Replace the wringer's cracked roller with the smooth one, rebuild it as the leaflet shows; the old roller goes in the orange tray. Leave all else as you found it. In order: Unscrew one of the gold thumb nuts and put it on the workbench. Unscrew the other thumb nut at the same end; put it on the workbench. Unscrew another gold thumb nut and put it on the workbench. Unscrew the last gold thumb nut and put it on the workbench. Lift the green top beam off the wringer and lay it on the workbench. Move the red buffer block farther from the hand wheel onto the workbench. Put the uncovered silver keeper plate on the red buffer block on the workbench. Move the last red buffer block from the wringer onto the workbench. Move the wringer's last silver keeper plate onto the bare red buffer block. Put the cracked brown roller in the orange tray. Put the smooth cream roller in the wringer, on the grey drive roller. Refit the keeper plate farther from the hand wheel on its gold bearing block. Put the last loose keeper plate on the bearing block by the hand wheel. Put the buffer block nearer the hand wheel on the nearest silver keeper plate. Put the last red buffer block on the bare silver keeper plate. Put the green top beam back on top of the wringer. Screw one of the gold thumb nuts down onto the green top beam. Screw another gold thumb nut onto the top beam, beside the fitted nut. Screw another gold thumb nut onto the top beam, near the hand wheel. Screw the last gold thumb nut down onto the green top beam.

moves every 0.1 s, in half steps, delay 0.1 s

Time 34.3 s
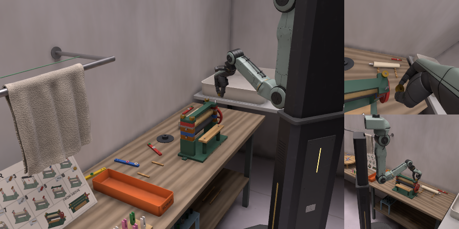C523 R563654678500600500472500596009t520537648i521576650m508554576r486552568e616625580

R572592525
R557610520503504499500
R541618516503504499500
R528622512503504499500
R519624507503504499500
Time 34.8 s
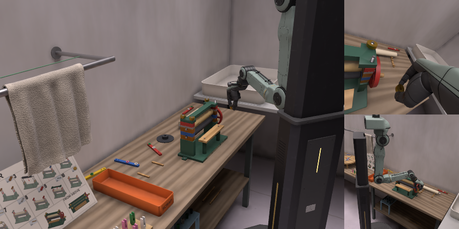C523 R581680684499600499475501597009t520537648i521576650m508554576r486552568e617624574

R513624505503504499500
R508608503
R502590501500502500500
R500566500
R498544499
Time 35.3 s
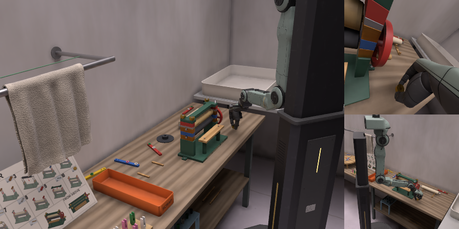C523 R585712686500600499478501598009t520537648i521576650m508554576r486552568e615625580

R499522497503500499500
hold
hold
hold
R500502500t502509498i501491498
